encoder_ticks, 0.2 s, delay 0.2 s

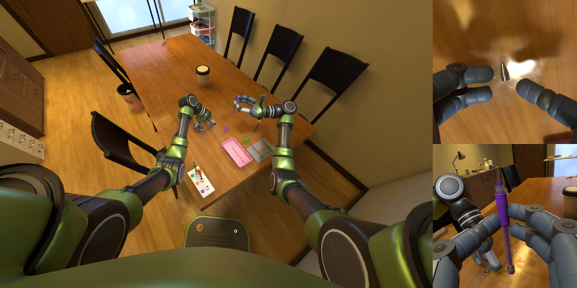R joints 6 30 78 98 -107 21, 676 -46 256, 46 89 1, 89 -46 -4, 5, tips 0 -12 145, 12 10 146, -12 10 146. L joints -3 32 75 38 -91 114, 669 127 25, 0 0 -100, 27 -96 0, 21, tips 0 19 129, 12 -19 130, -12 -19 131. Torso joints 519. Base. Camera 105 6 741, 54 5 -84, 9 -100 0
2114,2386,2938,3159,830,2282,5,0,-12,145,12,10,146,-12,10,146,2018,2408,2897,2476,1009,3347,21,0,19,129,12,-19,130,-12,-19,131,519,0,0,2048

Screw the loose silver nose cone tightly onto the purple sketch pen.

2114,2386,2938,3159,830,2282,0,0,4,138,12,-4,139,-12,-1,141,2018,2400,2862,2476,1043,3313,21,0,19,130,12,-18,130,-12,-19,131,519,0,0,2048
